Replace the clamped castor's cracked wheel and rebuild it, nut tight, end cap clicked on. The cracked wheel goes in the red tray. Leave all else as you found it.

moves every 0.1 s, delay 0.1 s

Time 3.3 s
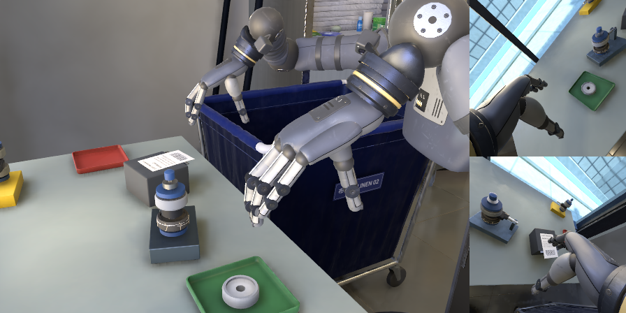C523 R489566469500600500400500493096t515488623i521606624m504606625r487607622l472604602e532544546 L519557357500600500600500508096t515512623i521394624m504394625r487393622l472396602e593561323

hold
B500500505
B500500518
R500500499 B500500536
L501500498 B500500551
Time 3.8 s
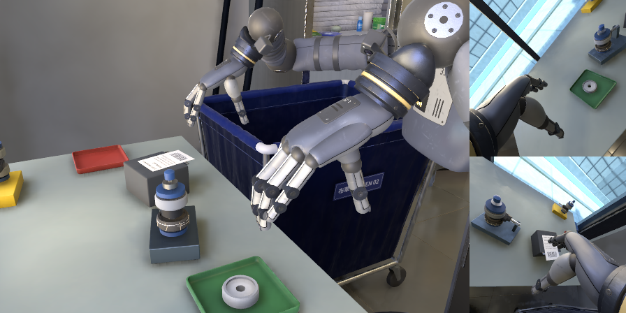C523 R488567463500600499401500488096t515488623i521606624m504606625r487607622l472604602e528544541 L524557352500600500599500512096t515512623i521394624m504394625r487393622l472396602e599561321

R501499497 L502500497 B500500562
B500500568
B500500568
R500500500 B500500562
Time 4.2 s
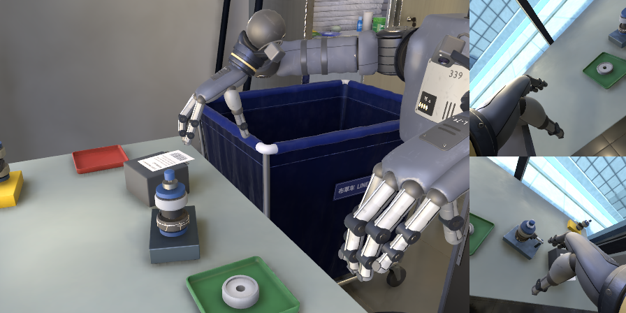C523 R489566438500600500404500472096t515488623i521606624m504606625r487607622l472604602e517544525 L543557335500600500596500529096t515512623i521394624m504394625r487393622l472396602e619561318

B500500552
R500500501 B500500538
L499500501 B500500521
R499500502 B504500509
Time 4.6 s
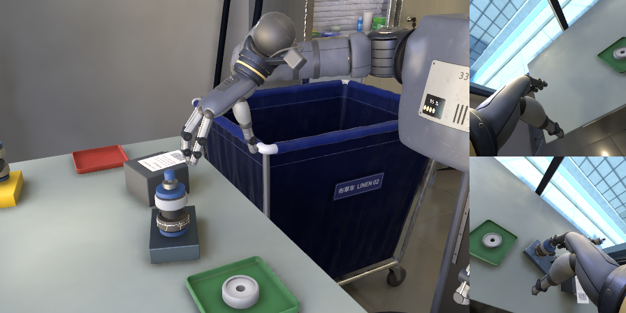C523 R494566418500600500409500458096t515488623i521606624m504606625r487607622l472604602e507544505 L562557324500600500591500542096t515512623i521394624m504394625r487393622l472396602e643561319

R499500503 L498499502 B517500510
B533501519
R496503497 L496503497 B545501528
B549501530
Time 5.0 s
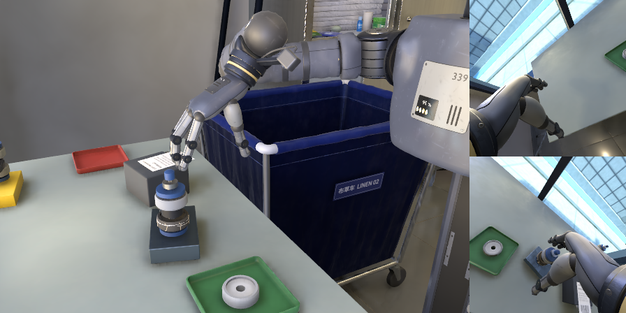C523 R487566410500600499411500454096t515488623i521606624m504606625r487607622l472604602e499544499 L559556318500600500589501546096t515512623i521394624m504394625r487393622l472396602e640561316

B544501527
B531501520
L503497504 B513500509
R504497504
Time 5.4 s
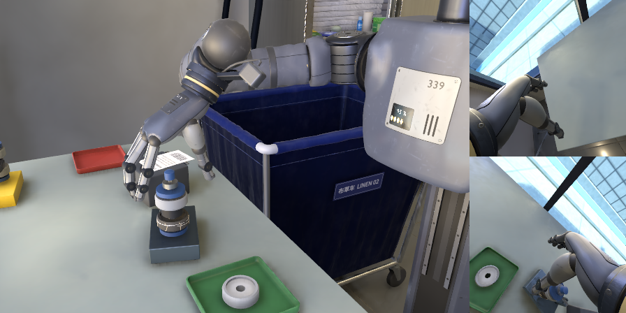C523 R475567391501600500414501448096t515488623i521606624m504606625r487607622l472604602e480544481 L553557305500600500585499552096t515512623i521394624m504394625r487393622l472396602e635561309

hold
hold
hold
hold
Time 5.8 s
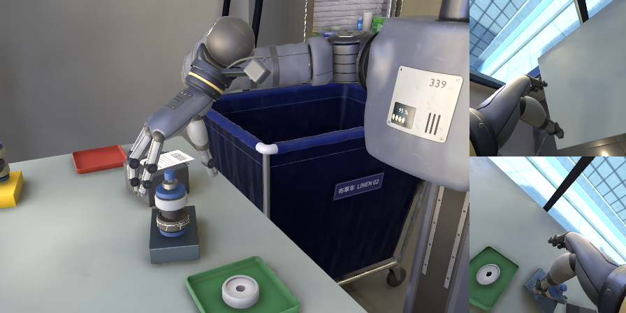C523 R476566393500600500414500448096t515488623i521606624m504606625r487607622l472604602e480544480 L554557306500600500585500552096t515512623i521394624m504394625r487393622l472396602e635561309

hold
hold
hold
hold
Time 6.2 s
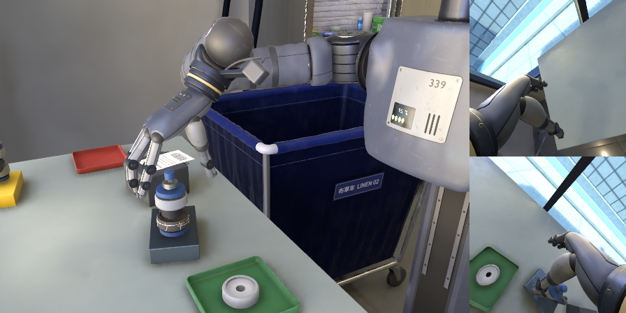C523 R476566393500600500414500448096t515488623i521606624m504606625r487607622l472604602e480544480 L554557306500600500585500552096t515512623i521394624m504394625r487393622l472396602e635561309

hold
Rr500499500
Ri501500500m501500500r500480501l501492504
Ri502500500m502500500r501448487l503463506
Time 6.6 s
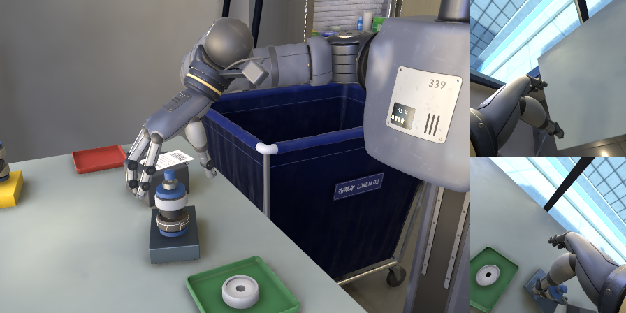C523 R476567393500600500414500448096t515488623i521606624m504606625r487601622l472603603e480544480 L554557306500600500585500552096t515512623i521394624m504394625r487393622l472396602e635561309

Ri502500500r502438457l507439486
Rr502459447l506447460
Rl504474456
Rr501499488l500497474
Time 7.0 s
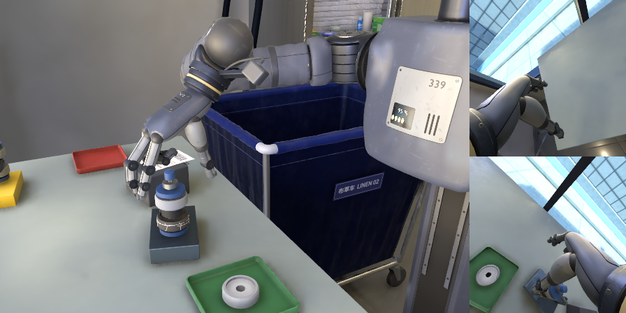C523 R476567393500600500414500448096t515488623i523606624m506606625r490540571l479538571e480544480 L554557306500600500585500552096t515512623i521394624m504394625r487393622l472396602e635561309

Rr500500498l500500492
Rr500500498l501500498
R500499501501499500500l501500498
R499498503502496501500r500500498e499492506
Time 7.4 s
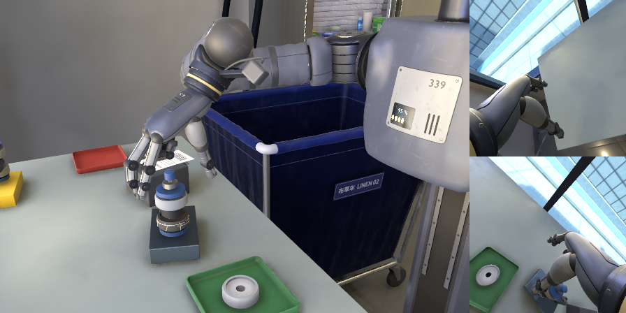C523 R476567393500600500414500448096t515488623i523606624m506606625r490540568l479538563e480544480 L554557306500600500585500552096t515512623i521394624m504394625r487393622l472396602e635561309

R498497505503492502500r500500498l500500498e499483509
R497495508505489502500l500500498e498474516
R497493512506487501500e500470521
R495491517506485501500e503464525
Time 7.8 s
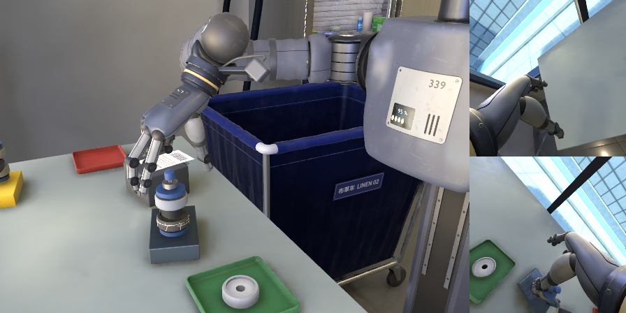C523 R475565396497600507423502436096t515488623i523606624m506606625r490540566l479539560e479534486 L554557306500600500585500552096t515512623i521394624m504394625r487393622l472396602e635561309

R494490521505485500500e506461530
R492489524503486499500e509464534
R492487525501487497500e512467535
R493486525499488497500e515470535
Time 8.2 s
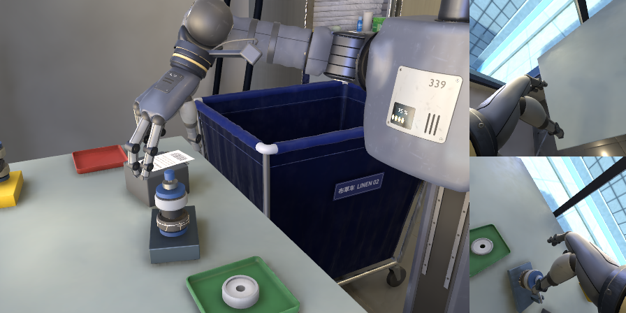C523 R472560406496599511439507421096t515488623i523606624m506606625r490540566l479539560e483519500 L554557306500600500585500552096t515512623i521394624m504394625r487393622l472396602e635561309

R493485523496491497500e516476533
R494485520495493497500e516481530
R495486517494495498500e515485526
R496488512494496498500e512490520
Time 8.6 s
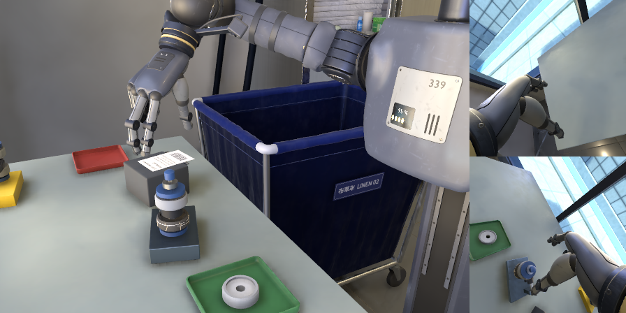C523 R469554414499600504448503414096t515488623i523606624m506606625r490540566l479539560e490510513 L554557306500600500585500552096t515512623i521394624m504394625r487393622l472396602e635561309

R497492508496497499500e508495513
R498496504498499499500e504498507
hold
R500500500500500500500
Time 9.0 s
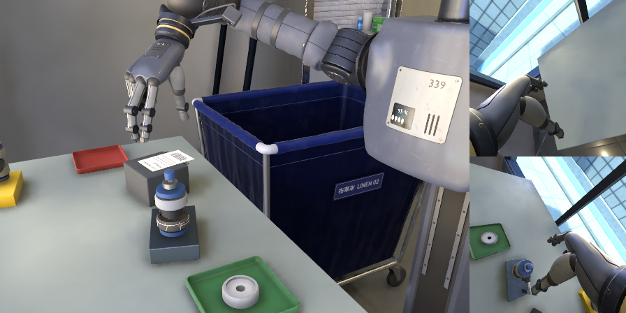C523 R468552416500600500451500413096t515488623i523606624m506606625r490540566l479539560e492509517 L554557306500600500585500552096t515512623i521394624m504394625r487393622l472396602e635561309

hold
hold
R500502500500503500500t500506501i500490501m500493500
R500504500500507500500t500512501i500485501m500488500
R501506500500512500500t500513501i501487500m500488500
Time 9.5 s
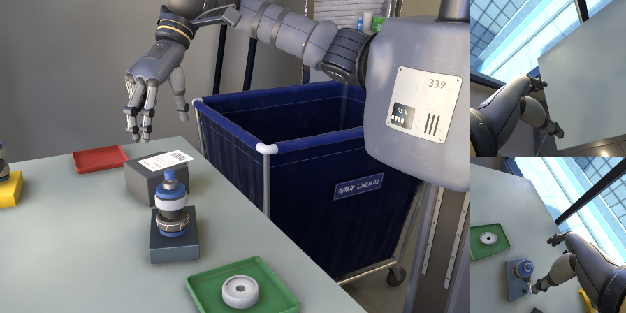C523 R468552416500600500448500415094t515491624i523599625m506602625r490540566l479539560e492509517 L554557306500600500585500552096t515512623i521394624m504394625r487393622l472396602e635561309

R501508500500515500500t500513500i501489500m500488500
R501510500500517500500t500512500i500488500m500488500
R500511500500518501500t500513500i500487500m500488500
R500510500500519501500t500512500i500488500m500488500e499492490
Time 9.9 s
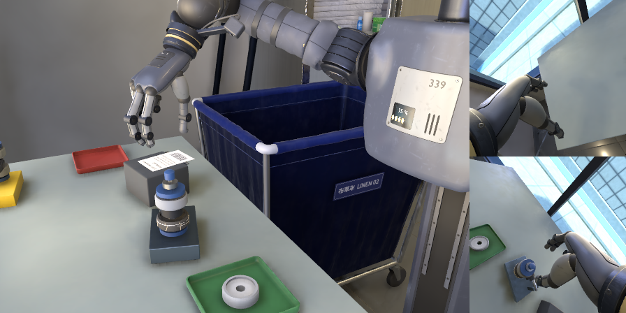C523 R468557416500600500428500431057t515510624i524580625m506584625r490540566l479539560e491507515 L554557306500600500585500552096t515512623i521394624m504394625r487393622l472396602e635561309

R501510500500519500500t500511500i500495500m500488500e499491488
R501510500500519500500t500508500i500495500m500495500e497494487
R501511500500518500500t500502500m501495500e497493486
R501512500500518500500t500502500e496495484
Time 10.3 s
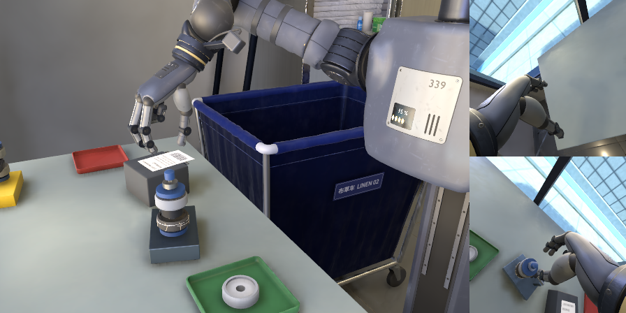C523 R469560416500600500413500450038t515520624i524573625m506574625r490540566l479539560e491505511 L554557306500600500585500552096t515512623i521394624m504394625r487393622l472396602e635561309

R501512500500518500500t500503499i500498499m500497499l500500499e496496483
R501513500500518500500t500502500i500499500m500499500e496497482
R500512500500517500500t500504500i500498500m500498500
R500510500500513500500t500499500i500501500m500501500
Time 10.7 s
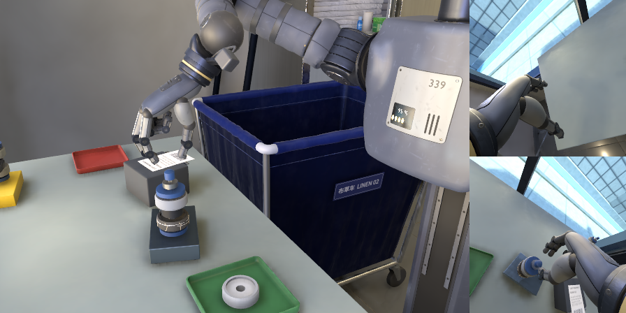C523 R469566416500600500403500478033t515523624i524570625m506571625r490540566l478539559e489503502 L554557306500600500585500552096t515512623i521394624m504394625r487393622l472396602e635561309

R500508501500509500500t500499500i500501500m500501500
R500505501500505500500m500501500
R500503500501502500500
R500501500501501500500
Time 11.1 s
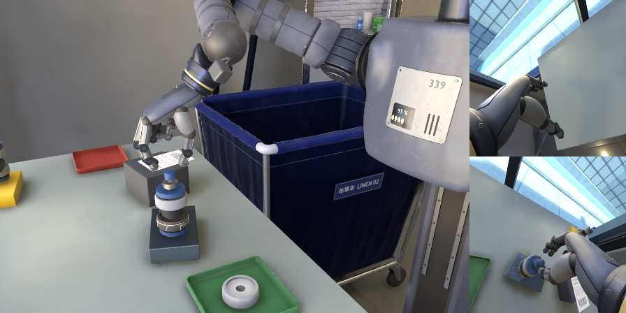C523 R469569416500600500401500486034t515522624i524571625m506572625r490540566l478539559e488503500 L554557306500600500585500552096t515512623i521394624m504394625r487393622l472396602e635561309

hold
hold
hold
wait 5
R501507500t500501500
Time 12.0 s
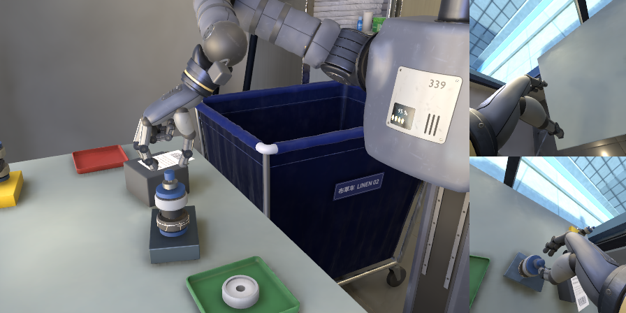C523 R469569416500600500401500487034t515522624i524571625m506572625r490540566l478539559e488503499 L554557306500600500585500552096t515512623i521394624m504394625r487393622l472396602e635561309

R501513500t500506499i500498500m500497499r500501499
R500514500t500501500i499500500m500499500r500501500
R500511500t500506499i500497499m500497499r500500499
R500508500t500500501i500498501m500498501r500500501l500500501
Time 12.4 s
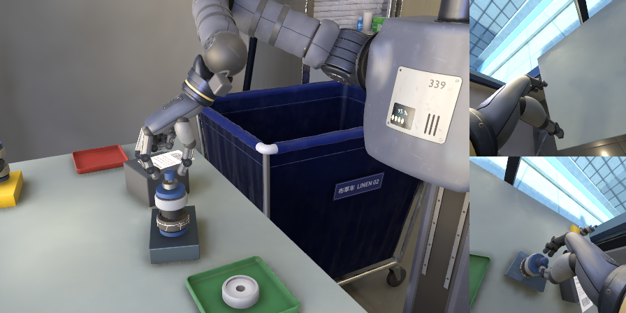C523 R469574416500600500401500487030t515525624i523570625m506570625r490540566l478539559e487505498 L554557306500600500585500552096t515512623i521394624m504394625r487393622l472396602e635561309

R500505500t500502500i500499500m500499500r500499500l501500500
R500502500t500498501i500499501r500500501
hold
hold
Rt500505500i500493500m500496501
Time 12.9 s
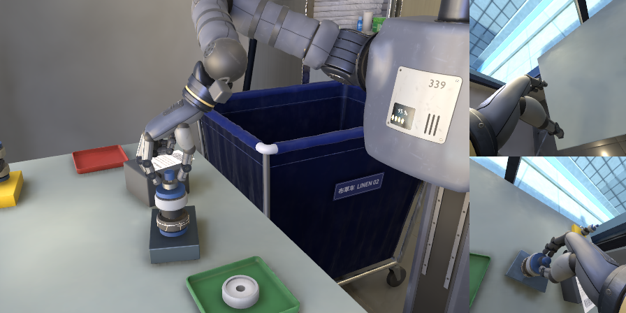C523 R469575416500600500401500487028t515526625i524568626m506569625r490540566l479539559e486506498 L554557306500600500585500552096t515512623i521394624m504394625r487393622l472396602e635561309

Rt500506500
Rt500506499i500493499m500495500
Rt500505500i500493500m500494500
Rt500504500i500494500m500494500
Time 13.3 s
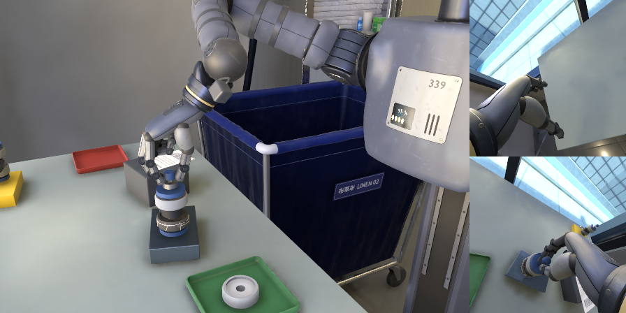C523 R469575416500600500401500487016t515531624i524561625m506564625r490540566l479539559e486506498 L554557306500600500585500552096t515512623i521394624m504394625r487393622l472396602e635561309

Rt500499500i500494500m500495500
Rt500506498i499496498m500497498r500500499
Rt502519493i498492496m499492495r500500497l500501498
Rt503529488i497487494m499487493l500500497
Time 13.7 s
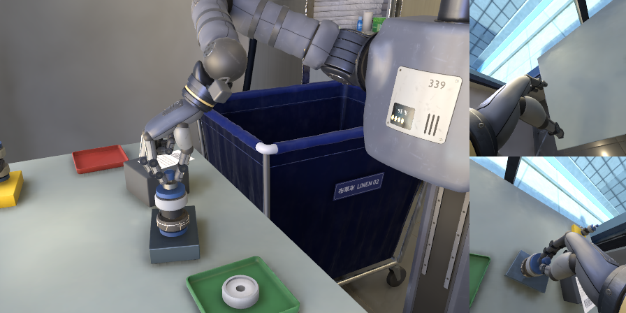C523 R469575416500600500401500487012t515532624i524557625m506562625r490540565l479539559e486506498 L554557306500600500585500552096t515512623i521394624m504394625r487393622l472396602e635561309

Rt503530487i497486494m499485493r500500497
Rt501522492i498489496m500488495r500500497l501500498
R500498501t501519493i498490496r500500497l501501498
R500497501r500500497l501501498
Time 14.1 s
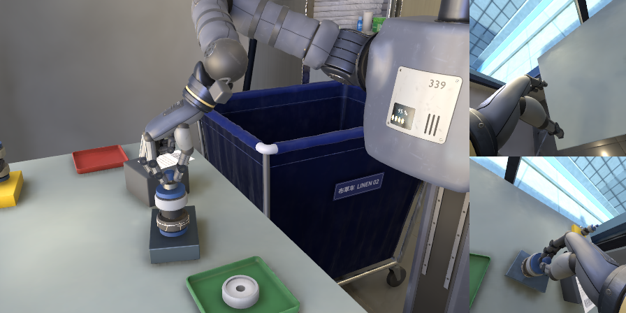C523 R469575416500600501401500487011t516534624i524557625m506562626r490540561l479539555e486506498 L554557306500600500585500552096t515512623i521394624m504394625r487393622l472396602e635561309

R500495500t501522491i497489495m499486493r500500497l500500498
R500494500t501525490i497487495m499485493l500500498
R500493501t501528488i497486494m499489495r500501497l500500498
R500492501499500500500l500501498
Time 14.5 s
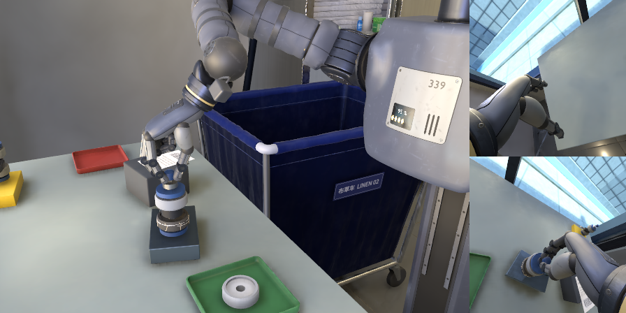C523 R469575416500600501401500487007t517535624i524555625m506559625r490540558l479540553e487506498 L554557306500600500585500552096t515512623i521394624m504394625r487393622l472396602e635561309

R499491501t501528487i497486494m499487493e503494502
R500492501m500486493r500501499l500501499
R500497501t500525489i498492497m500483492l500501499
R499498500t498517493i499500501m500480491r499501499
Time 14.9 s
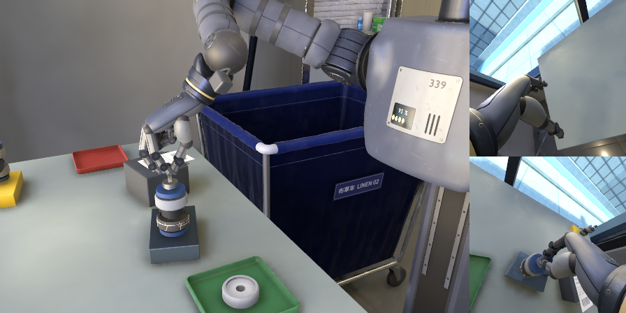C523 R469572416500600500401500487000t517542622i522545621m506564627r490541557l478541551e487504498 L554557306500600500585500552096t515512623i521394624m504394625r487393622l472396602e635561309

R499497500t498515494i499498499r499501499
R500497500i499496498m500478489r499502499
R501497500t498516493
R500497500
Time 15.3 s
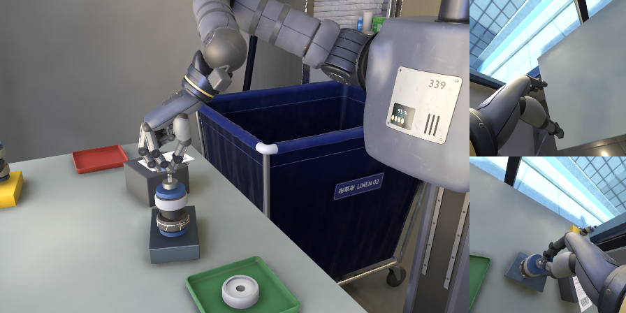C523 R469571416500600500401500487000t517541622i522544621m503563626r490543556l478542551e488504499 L554557306500600500585500552096t515512623i521394624m504394625r487393622l472396602e635561309

Rt498520491i499496498m503479489
hold
Rt497521491i499497499m500478489
Ri499499500m493478490
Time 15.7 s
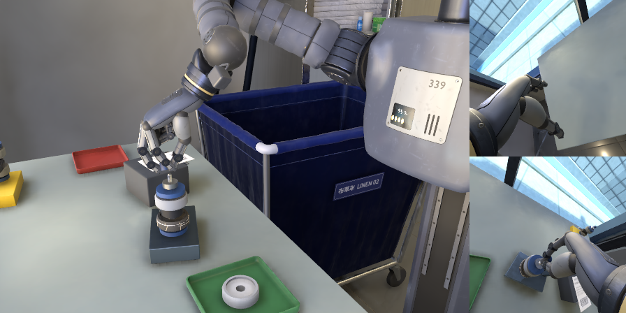C523 R469571416500600500401500487000t514540623i521541620m512565627r489543556l478542551e488503499 L554557306500600500585500552096t515512623i521394624m504394625r487393622l472396602e635561309

Rt500511496m495488496
Rt504501500i501500500m501500500
Rt504499500i501501500m503501500
Rt504498499i501503499m502502499
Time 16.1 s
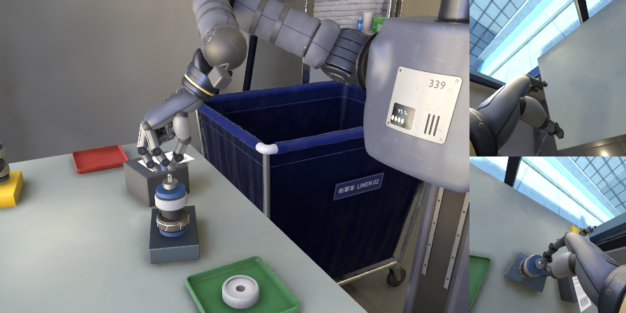C523 R469571416500600500401500487001t512538623i522542621m511567628r489543556l478542551e488503499 L554557306500600500585500552096t515512623i521394624m504394625r487393622l472396602e635561309

Rt503498499i500504499m502503499
Rt502493500i502512502m500506498r500499502l500499501
Rt502487502i503521505m497508499r501496503l501498505
Ri502520504m495503499r500499505l500499504
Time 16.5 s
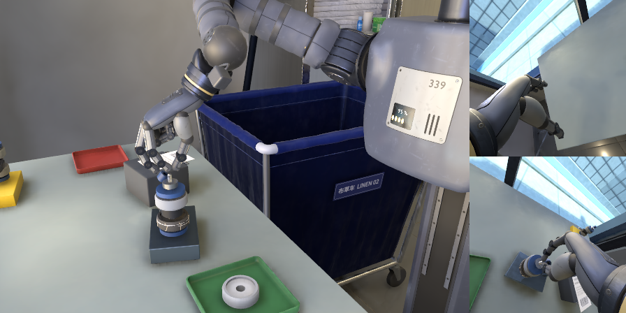C523 R469571416500600500401500487013t515533623i523551621m512572626r490542557l478541551e488503499 L554557306500600500585500552096t515512623i521394624m504394625r487393622l472396602e635561309

Rt500492501i500514503m496499500r500499503l501498504
Ri499507501r500501505l501499504
Rt500498500i499504501m498498500l501499504
Rr500501503
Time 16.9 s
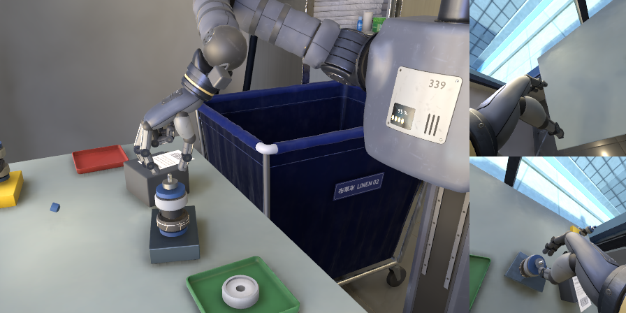C523 R469571416500600500401500487033t515523624i524570625m507572626r490541563l479539558e488503499 L554557306500600500585500552096t515512623i521394624m504394625r487393622l472396602e635561309

Rr500500502
hold
Rr500499501
Rr500499501
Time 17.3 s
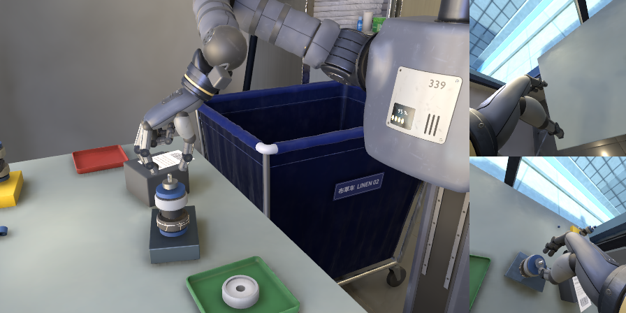C523 R469571416500600500401500487034t515523624i524571626m506572626r490541565l479539559e488503499 L554557306500600500585500552096t515512623i521394624m504394625r487393622l472396602e635561309

R501498500
R501497500
R500496500
R500496500
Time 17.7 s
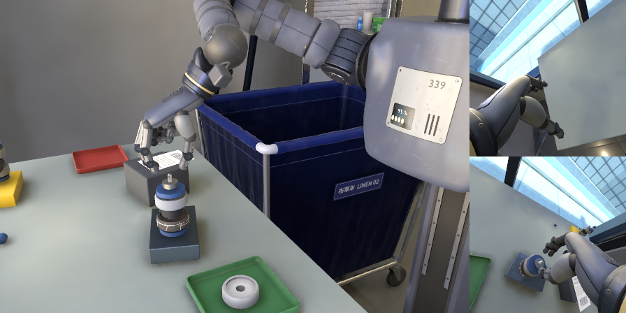C523 R469570416500600500401500487034t515523624i524571626m506572626r490540566l479539559e488503499 L554557306500600500585500552096t515512623i521394624m504394625r487393622l472396602e635561309

hold
hold
hold
hold
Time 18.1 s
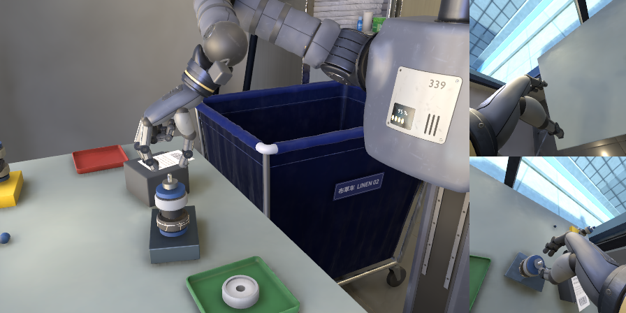C523 R469569416500600500401500487034t515523624i524571626m506572626r490540566l479539559e488503499 L554557306500600500585500552096t515512623i521394624m504394625r487393622l472396602e635561309

hold
hold
hold
hold
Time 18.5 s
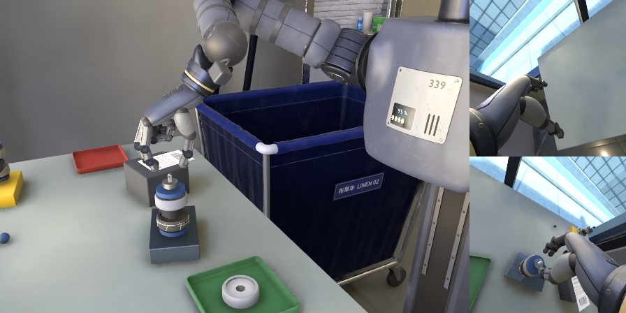C523 R469569416500600500401500487034t515523624i524571626m506572626r490540566l479539559e488503499 L554557306500600500585500552096t515512623i521394624m504394625r487393622l472396602e635561309

hold
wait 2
Rt500497501i500505501m500497498
Rt500487502i498516502m499483488
Rt500475501i495526500m499476471
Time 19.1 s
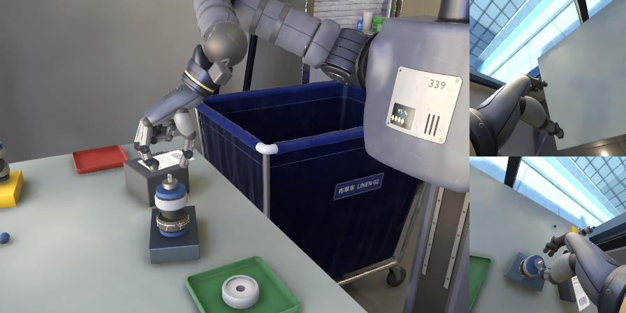C523 R469569416500600500401500487036t515521625i524574626m506569624r490540566l479539559e488503499 L554557306500600500585500552096t515512623i521394624m504394625r487393622l472396602e635561309

Rt500471498i493527497m500477457
Rt501478496i494518496m501491466
Rt500488497m501498484
Ri498503499m501499494
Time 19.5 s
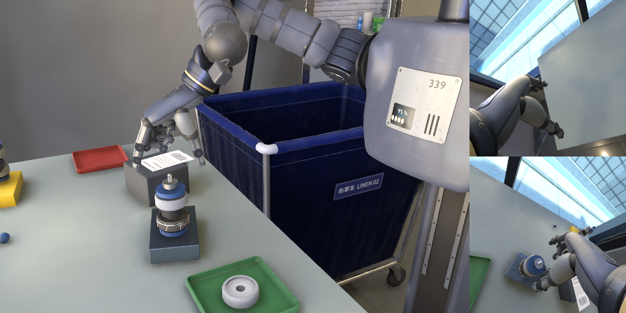C523 R469569416500600500401500487070t515489623i516604624m506545579r490540566l479539559e488503499 L554557306500600500585500552096t515512623i521394624m504394625r487393622l472396602e635561309

Rm500499496
hold
Rm500500498
hold
R497498501t500512502i500488502
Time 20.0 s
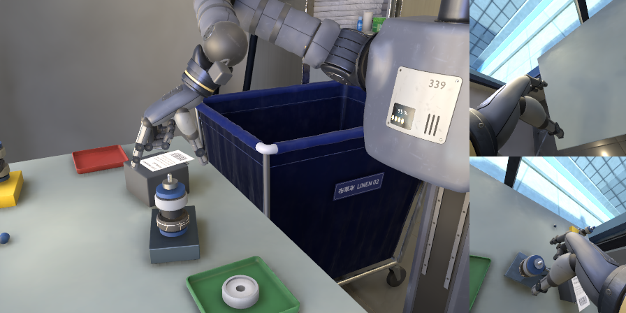C523 R469569416500600500401500487072t515487623i515606624m506544575r490540566l479539559e488503499 L554557306500600500585500552096t515512623i521394624m504394625r487393622l472396602e635561309

R491492502t500517502i500483502
R481489503500499500500t500515501i500485501
R466493504500498500500t500510500i500489500
R454498506500498500500t500510500i500489500e498507506
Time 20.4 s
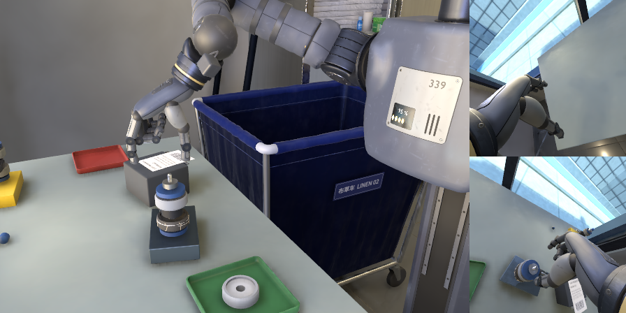C523 R461566417500600500401500485045t515505625i515587626m506543575r490540566l479539559e488504501 L554557306500600500585500552096t515512623i521394624m504394625r487393622l472396602e635561309

R447501507500498500500t500512500i500489500e498507504
R446501507500498500500t500510500i500489500
R446500507500498501500t500509500i500495500
R446499506500497501500t500503500i500498500
